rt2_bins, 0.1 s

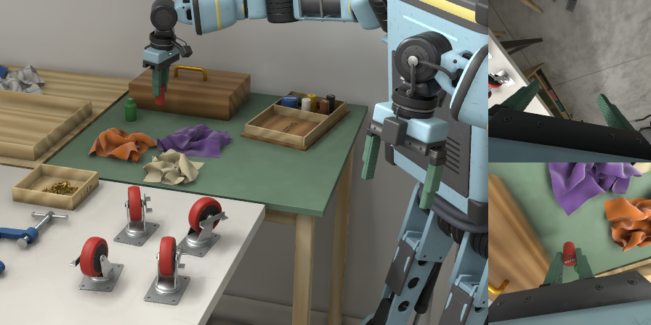R 412 -708 962, 7 -6 -100, 78 63 2, 23. L 373 312 1155, 14 3 -99, -24 97 -1, 110. Base. Camera 1066 1233 1748, -38 -81 -44, -91 42 1

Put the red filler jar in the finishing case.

0 114 134 135 129 129 121 219 128 128 128 128 128 128 0 128 128 128
